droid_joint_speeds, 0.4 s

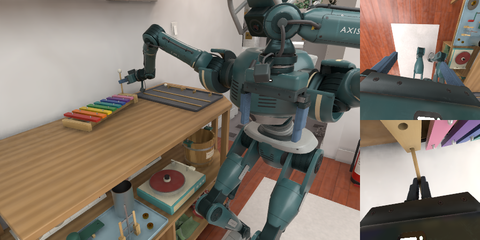R joints 138 50 103 90 149 53 47, 181 -856 128, 45 -84 -30, 88 47 0, 7. L joints 135 50 -105 112 124 -98 61, 364 202 250, 0 0 -100, 0 -100 0, 110. Torso joints 262. Base. Camera 802 433 476, -58 -71 -41, -76 65 -4

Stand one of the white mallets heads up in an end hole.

[0.00, 0.00, 0.00, 0.01, 0.00, 0.00, -0.01, 0.78, 0.00, 0.00, 0.00, 0.00, 0.00, 0.00, 0.00, 0.00, 0.000, 0.000, 0.000, 0.000]
